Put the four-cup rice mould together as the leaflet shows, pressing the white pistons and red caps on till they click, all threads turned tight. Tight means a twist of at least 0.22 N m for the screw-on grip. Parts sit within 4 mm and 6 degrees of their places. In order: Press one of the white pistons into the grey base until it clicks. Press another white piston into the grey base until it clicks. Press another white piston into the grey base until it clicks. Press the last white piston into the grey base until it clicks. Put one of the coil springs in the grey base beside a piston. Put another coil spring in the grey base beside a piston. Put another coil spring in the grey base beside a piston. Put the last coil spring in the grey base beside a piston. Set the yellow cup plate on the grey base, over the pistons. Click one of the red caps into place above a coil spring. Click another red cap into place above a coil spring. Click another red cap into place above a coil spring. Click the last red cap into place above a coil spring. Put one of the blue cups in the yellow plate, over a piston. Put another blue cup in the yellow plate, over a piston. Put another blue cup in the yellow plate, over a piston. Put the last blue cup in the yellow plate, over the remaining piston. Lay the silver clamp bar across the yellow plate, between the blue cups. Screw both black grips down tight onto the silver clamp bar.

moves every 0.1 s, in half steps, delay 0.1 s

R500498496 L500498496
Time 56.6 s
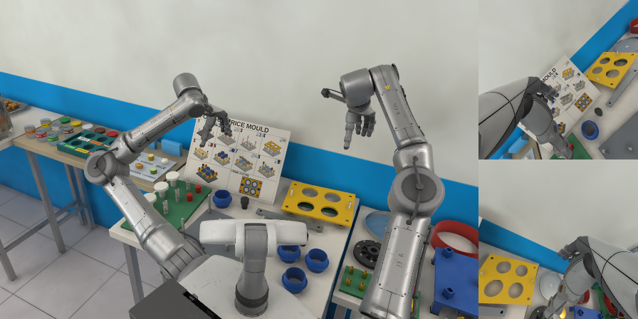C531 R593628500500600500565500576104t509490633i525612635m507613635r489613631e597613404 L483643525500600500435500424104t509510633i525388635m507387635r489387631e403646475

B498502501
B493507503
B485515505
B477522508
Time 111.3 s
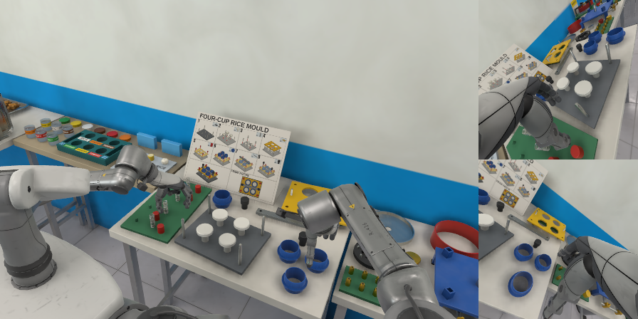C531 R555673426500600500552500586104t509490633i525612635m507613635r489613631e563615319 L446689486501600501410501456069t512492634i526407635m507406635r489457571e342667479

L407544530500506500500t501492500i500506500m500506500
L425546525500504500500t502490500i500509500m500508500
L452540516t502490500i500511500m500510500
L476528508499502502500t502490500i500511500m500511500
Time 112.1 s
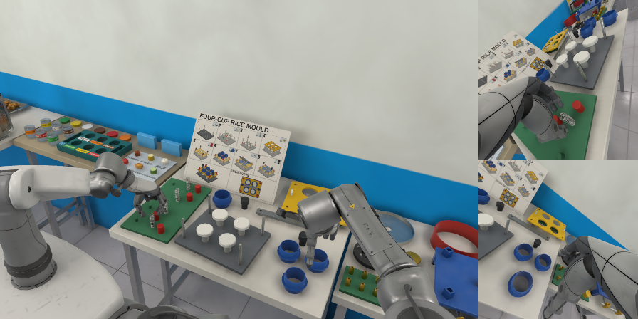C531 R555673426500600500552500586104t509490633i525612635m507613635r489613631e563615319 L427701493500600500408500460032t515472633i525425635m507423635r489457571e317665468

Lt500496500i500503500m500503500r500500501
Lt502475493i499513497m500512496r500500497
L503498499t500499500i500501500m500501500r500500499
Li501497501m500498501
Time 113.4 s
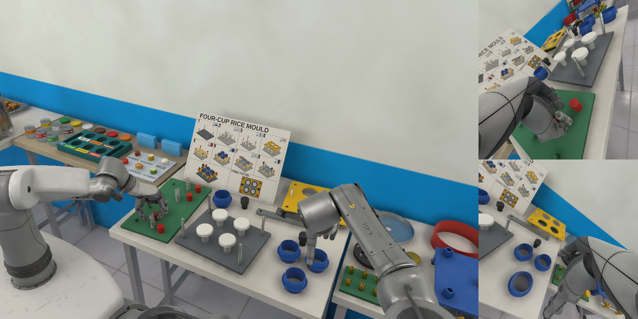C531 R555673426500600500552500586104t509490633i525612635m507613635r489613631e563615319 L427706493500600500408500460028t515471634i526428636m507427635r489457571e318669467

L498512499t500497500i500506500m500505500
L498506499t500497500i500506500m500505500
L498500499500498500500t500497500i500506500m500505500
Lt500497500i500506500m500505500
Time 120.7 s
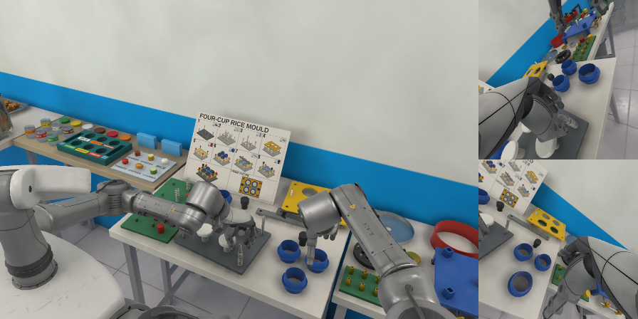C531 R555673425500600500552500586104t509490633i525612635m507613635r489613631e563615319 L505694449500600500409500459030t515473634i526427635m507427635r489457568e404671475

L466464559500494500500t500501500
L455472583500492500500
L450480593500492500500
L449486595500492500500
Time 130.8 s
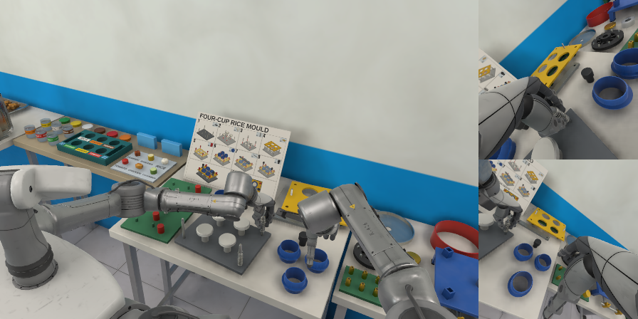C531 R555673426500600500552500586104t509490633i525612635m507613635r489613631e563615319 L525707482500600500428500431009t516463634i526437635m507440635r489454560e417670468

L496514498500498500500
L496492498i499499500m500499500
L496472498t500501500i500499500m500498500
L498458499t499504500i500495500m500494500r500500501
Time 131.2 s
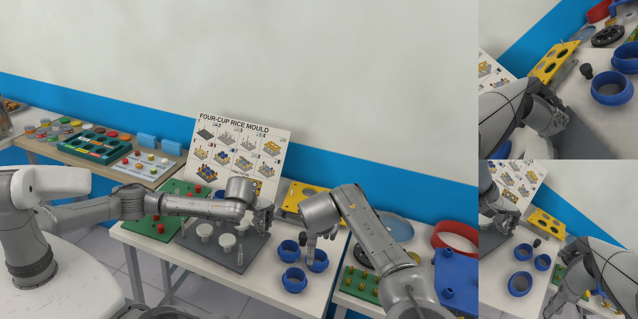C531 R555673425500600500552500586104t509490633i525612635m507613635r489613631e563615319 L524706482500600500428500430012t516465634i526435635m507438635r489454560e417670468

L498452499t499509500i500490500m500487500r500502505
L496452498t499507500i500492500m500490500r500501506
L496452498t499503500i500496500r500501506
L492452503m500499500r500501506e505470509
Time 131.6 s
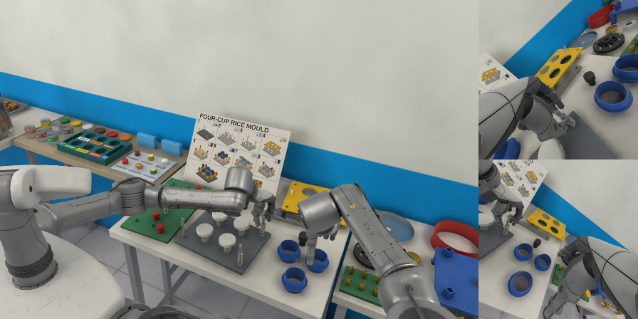C531 R555673425500600500552500586104t509490633i525612635m507613635r489613631e563615319 L524698482500600500428500430029t515472634i526426635m507427635r489455565e418666469

L486452506500496500500t500501500i500499500m500499500r500501505e499470511
L466458519500494500500
L438466534500490500500m500499500
L415478550500488500500
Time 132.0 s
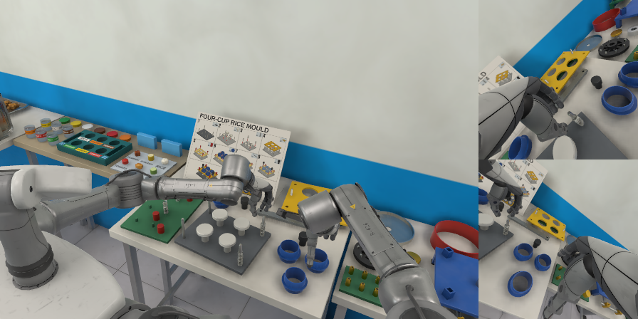C531 R555673425500600500552500586104t509490633i525612635m507613635r489613631e563615319 L520689485500600500430500428031t515473634i526426635m507426635r489456571e416661472

L406488554500488500500
L406492556500486500500e423506529
L404498555499486502500e422504526
L403502557499486502500e422506522
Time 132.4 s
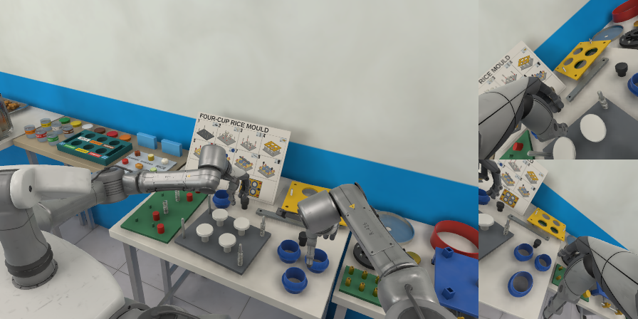C531 R555673426500600500552500586104t509490633i525612635m507613635r489613631e563615319 L501686497501600501438501422031t515473634i526425635m507426635r489456571e401663479

L403506557499486502500e425508517
L404508555500486500500e422508513
L406510556500486500500
L406512556500486500500
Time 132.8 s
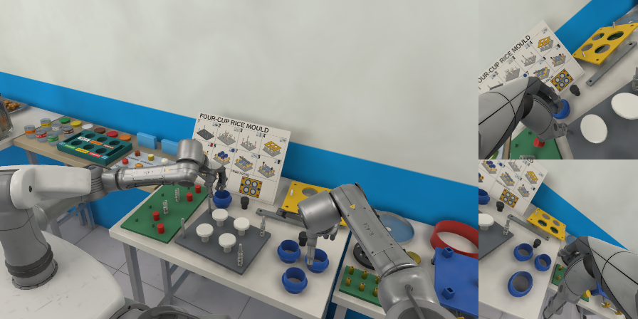C531 R555673425500600500552500586104t509490633i525612635m507613635r489613631e563615319 L478688511500600500447500415031t515473634i526425635m507426635r489456571e379665483

L406514554499488502500
L406518554499488502500
L406520554500486500500
L409528553502486501500e432504493
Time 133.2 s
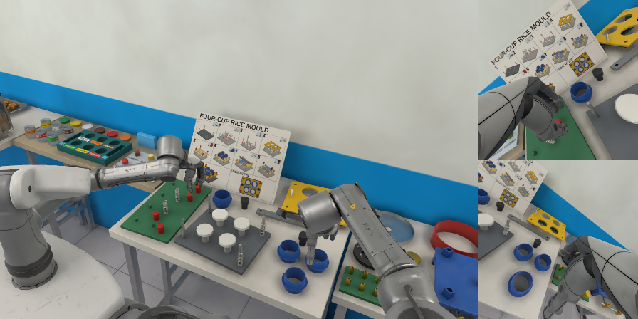C531 R555673425500600500552500586104t509490633i525612635m507613635r489613631e563615319 L458692522500600500456500410031t515473634i526425635m507426635r489456571e362667483

L415534550502486501500
L434536539500490500500
L458532522500492500500
L480522508
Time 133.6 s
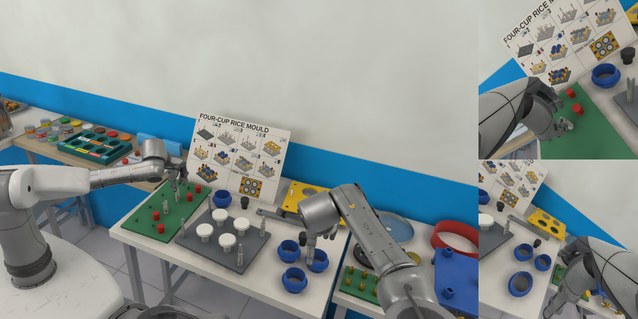C531 R555673426500600500552500586104t509490633i525612635m507613635r489613631e563615319 L445699531500600500462500407031t515473634i526425635m507426635r489456571e352668481

L493510501
hold
hold
hold
hold
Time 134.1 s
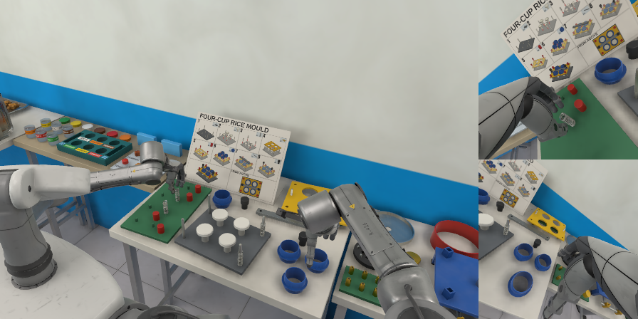C531 R555673426500600500552500586104t509490633i525612635m507613635r489613631e563615319 L444701531500600500464500407031t515473634i526425635m507426635r489456571e350670480

hold
L501498498
hold
L501498498
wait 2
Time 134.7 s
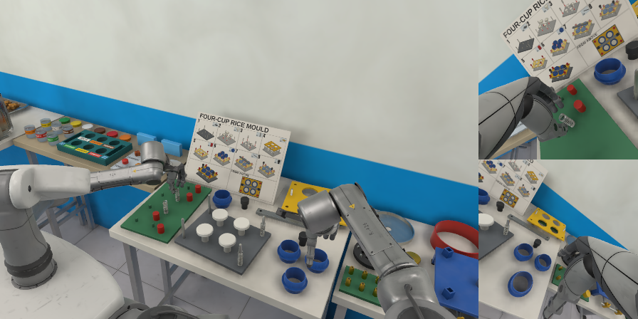C531 R555673426500600500552500586104t509490633i525612635m507613635r489613631e563615319 L444701531500600500464500407031t515473634i526425635m507426635r489456571e351670480

L496514498
L496528498t500499500i500501500m500501500
L496532498t501496500i500504500m500505500
L498526499
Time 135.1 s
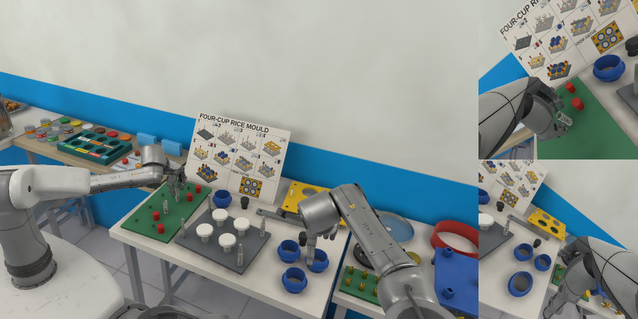C531 R555673426500600500552500586104t509490633i525612635m507613635r489613631e563615319 L444705531500600500463500407030t515472634i526426635m507426635r489456571e351671479

L498520499t501496500i500504500m500505500
L499512497t501497500i500505500m500505500
L499504497500498500500t500497500m500505500
Lt500497500i500505500m500505500
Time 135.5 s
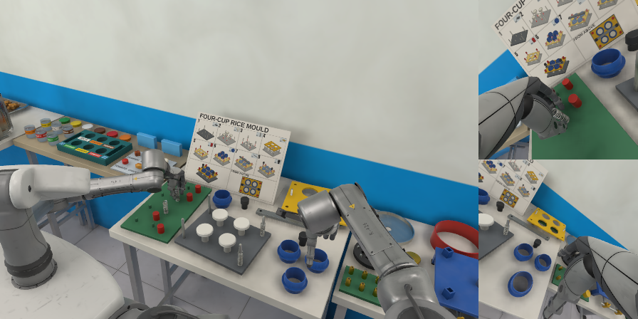C531 R555673426500600500552500586104t509490633i525612635m507613635r489613631e563615319 L444709531500600500464500407019t516468634i526432635m507433635r489456571e351674478

L498498499500498500500t500497500i500505500m500505500
L498498499500498500500t500497500i500505500m500505500
L498498499500498500500t501496500i500505500m500505500
L498498499500498500500t500501500i500505500m500499500
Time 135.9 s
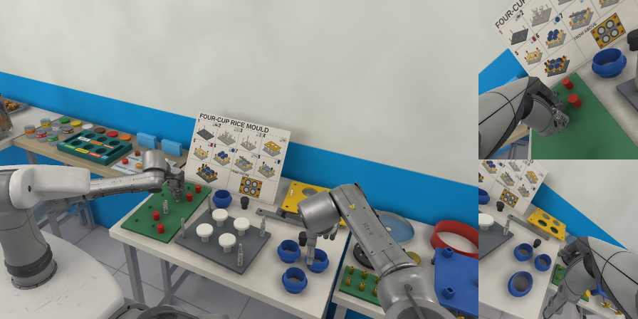C531 R555673426500600500552500586104t509490633i525612635m507613635r489613631e563615319 L444709531500600500465500406011t516466634i526437636m507439636r489456571e351674478

L498498499500498500500t501492498i499503499m500503498
L498496499500498500500t502483495i498506497m500507496r500500497
L498480499t502482495
L499460497t501485495i498507497r500500497
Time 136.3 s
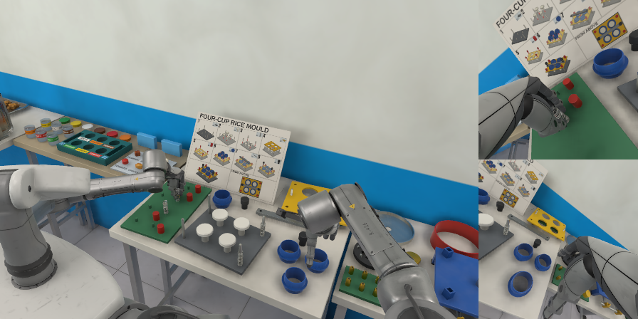C531 R555673426500600500552500586104t509490633i525612635m507613635r489613631e563615319 L444708531500600500467500406009t516463634i526437635m507439635r489456569e352674479

L512442490t501485495i498510497m499508497r500500497
L528434480t501485495r500500497e530468517
L549432468500502500500t501485495r500500497
L565438458t501485495r500499497
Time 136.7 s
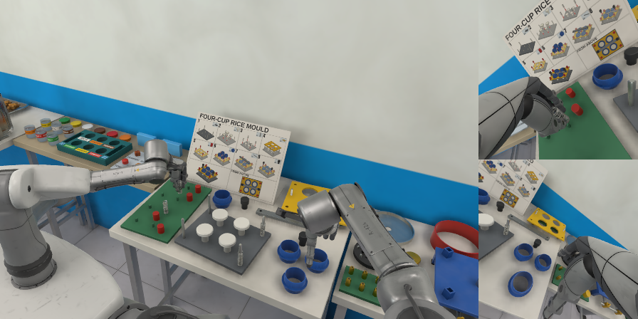C531 R555673426500600500552500586104t509490633i525612635m507613635r489613631e563615319 L450695527500600500466500406008t516463634i526438636m506440635r489456565e357668482

L578446451500502500500t501484495r500499497
L581452449500502500500t501484495r500499497
L582460447500504500500t501483494i498510496
L578470449t501481493i498511495m500509496r500499498e582482500
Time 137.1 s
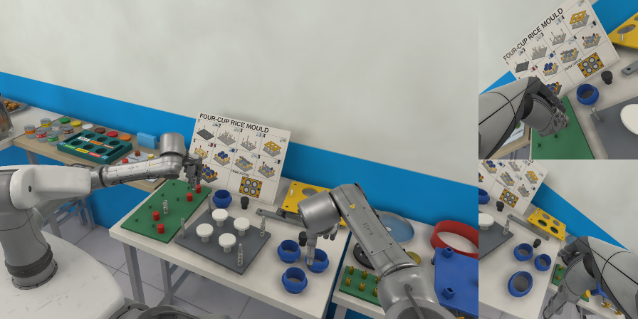C531 R555673426500600500552500586104t509490633i525612635m507613635r489613631e563615319 L465686518500600500465500406008t516463634i526438636m506440635r489455562e370665483

L561486461t501480493
L539500475t501479492i497512495r500499499
L515506487t501479492m499510495
L502504496t501479492
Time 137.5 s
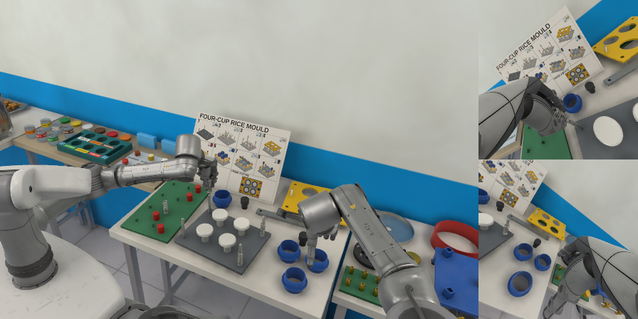C531 R555673425500600500552500586104t509490633i525612635m507613635r489613631e563615319 L477684511499600500464500407007t516463634i526438635m507440635r489454560e383663483

Lt501479492
Lt501479492
Lt501483494i497511496m500508496
Lt500486495i498509497m500506497
Lt500486495
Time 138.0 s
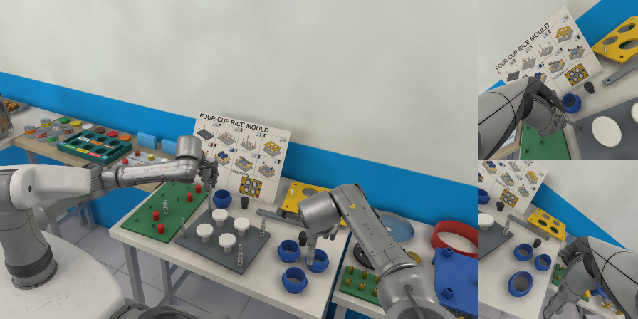C531 R555673425500600500552500586104t509490633i525612635m507613635r489613631e563615319 L477685511500600500464500407007t516463634i526438635m507440635r489454560e383663483

Lt500485495
L496498500t500485495
L494498499t500485495
Lt500485495
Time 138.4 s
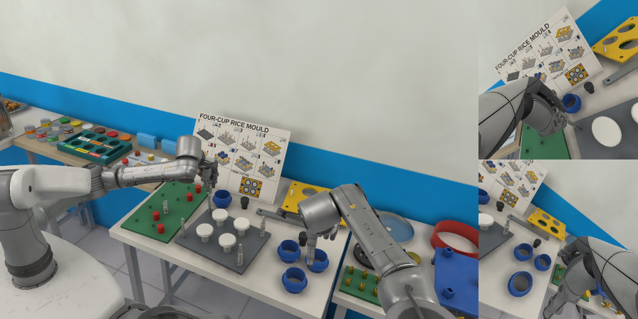C531 R555673425500600500552500586104t509490633i525612635m507613635r489613631e563615319 L477685511500600500464500407008t516463634i526438635m507440635r489454560e383663483

Lt500485495
Lt500485495
Lt500485496
L497500501t500486496
L497506501t500485495
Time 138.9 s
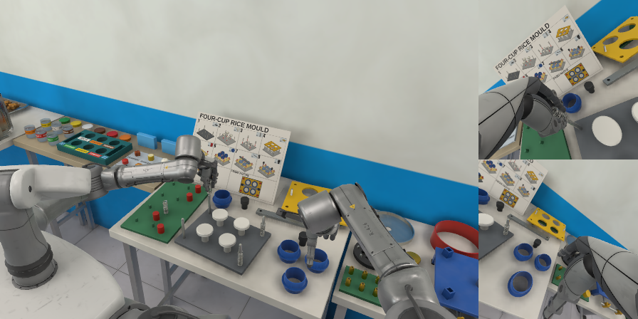C531 R555673425500600500552500586104t509490633i525612635m507613635r489613631e563615319 L477685511500600500464500407008t516463634i526438635m507440635r489454560e383664483

L496510500t500485495
L496510500t500485495
L496508500t500485495
L498510499t500485495
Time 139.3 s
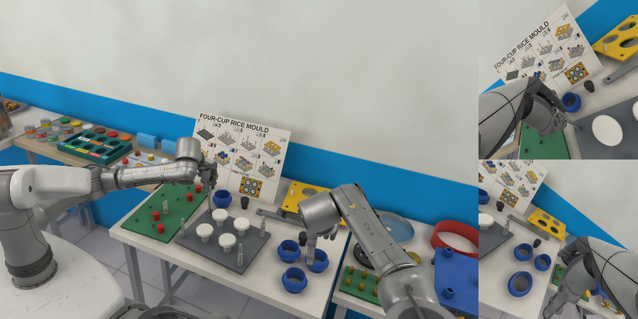C531 R555673425500600500552500586104t509490633i525612635m507613635r489613631e563615319 L477687511500600500464500407008t516463634i526438635m507440635r489454560e382665483

L498508499t500485495
Lt500485495
Lt500485495
Lt500485495
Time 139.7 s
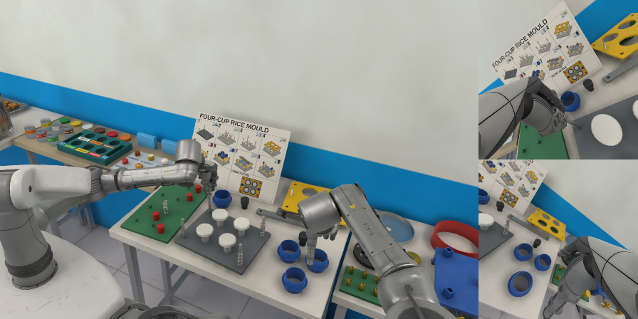C531 R555673425500600500552500586104t509490633i525612635m507613635r489613631e563615319 L477688511500600500464500407008t516463634i526438635m507440635r489454560e382666482

Lt500485495
L496510498t500485495
L496532498t500485495
L498558499t500485495
L498576499t500485495
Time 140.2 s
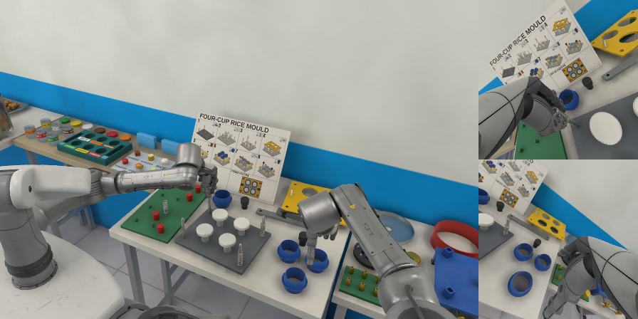C531 R555673425500600500552500586104t509490633i525612635m507613635r489613631e563615319 L477695511500600500464500407008t516463634i526438635m507440635r489454560e381669481

L496576500t500492498i499505499m500503499e490534488
L496560500t500499500i500499500m500500501
L498536499t500501500m500499500
L498516499
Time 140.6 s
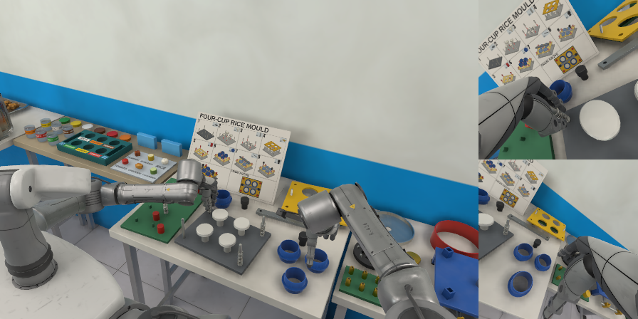C531 R555673426500600500552500586104t509490633i525612635m507613635r489613631e563615319 L477708511500600500464500407011t516465634i526437636m507439636r489454560e380675479

L498492499t500500499i500499499m500499499
L496474498500498500500t500501500i500499500m500498500
L496460498t499504500i500494500m500494500r500500501
L498454499t499508500i499491500m500489500r500502505
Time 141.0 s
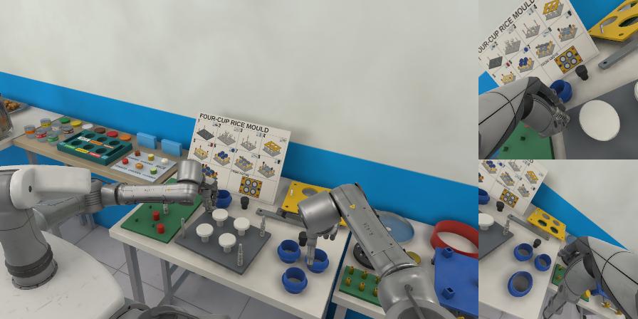C531 R555673426500600500552500586104t509490633i525612635m507613635r489613631e563615319 L477705511500600500465500406013t516466634i526435635m507438635r489454560e380675479

L497452501r500501506
L498452499t500503500r500501506
L494454499500504500500i500499500r500501506
L487456498500510500500t500501500i500499500m500498500
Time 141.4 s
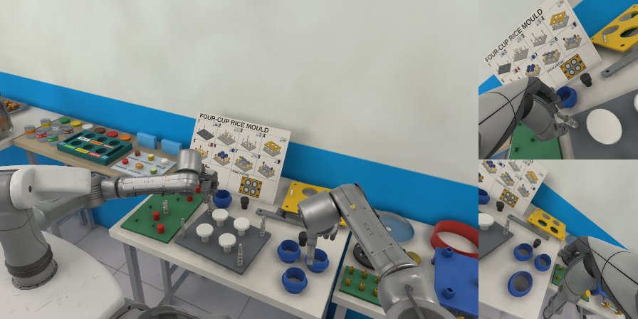C531 R555673425500600500552500586104t509490633i525612635m507613635r489613631e563615319 L477695511500600500464500407029t515472634i526427635m507427635r489456568e381669481

L471464499500520500500t500501500r500501503
L453474501500530500500e437482511
L439484501500536500500r500500501e420486508
L433492500498538499500e412490501
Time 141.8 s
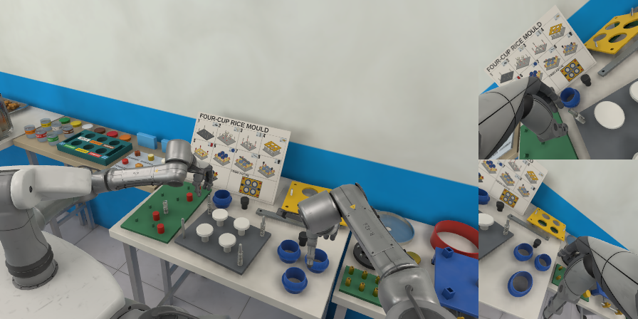C531 R555673425500600500552500586104t509490633i525612635m507613635r489613631e563615319 L470689512499600501449500414031t515473634i526426635m507426635r489456571e374666483

L433500500498538499500
L433504500498536499500
L433506500500536500500
L435510501500538500500
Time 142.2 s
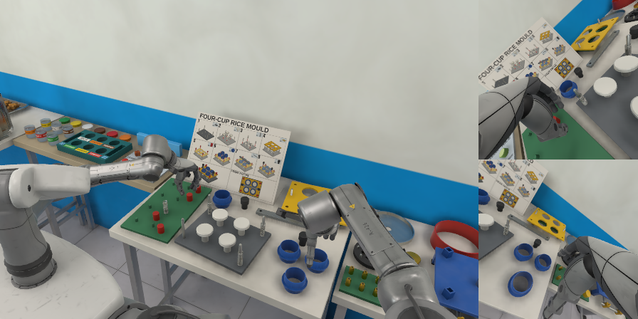C531 R555673425500600500552500586104t509490633i525612635m507613635r489613631e563615319 L456689512500600500428500431031t515473634i526426635m507426635r489456571e355664482

L436514499498538499500
L437518500498536499500
L440524499500536500500
L445532499500538500500
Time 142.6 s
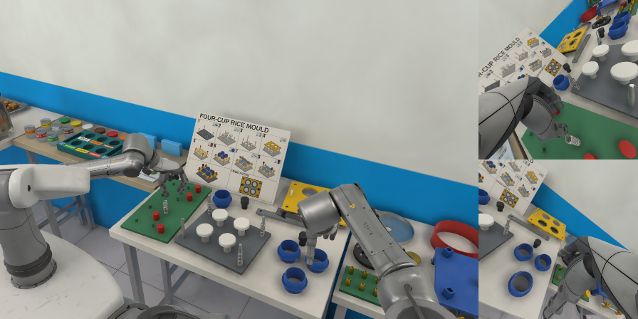C531 R555673426500600500552500586104t509490633i525612635m507613635r489613631e563615319 L441694512500600501410500457031t515473634i526426635m507426635r489456571e335662478

L457536501498534499500
L473534500498526499500
L487524498500516500500
L496510500
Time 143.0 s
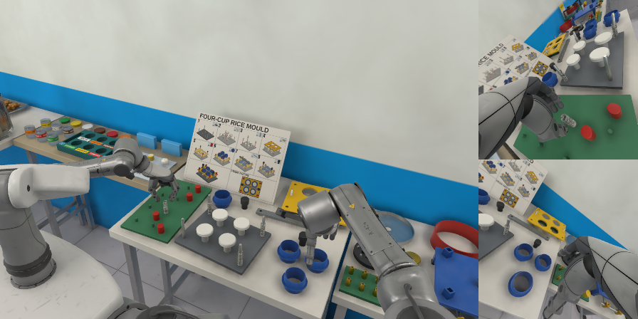C531 R555673426500600500552500586104t509490633i525612635m507613635r489613631e563615319 L435701512501600501403501476031t515473634i526426635m507426635r489456571e329662475

hold
L499498497
hold
L499508497
L501524498
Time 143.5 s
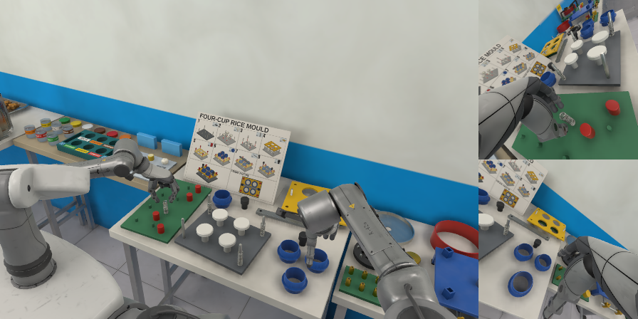C531 R555673426500600500552500586104t509490633i525612635m507613635r489613631e563615319 L435702512500600501403500476031t515473634i526426635m507426635r489456571e329662475

L501532498t501497500i500503500m500503500
L498528499t501495500i500504500m500505500
L498520499i500504500
L499514497t501496500i500504500m500505500
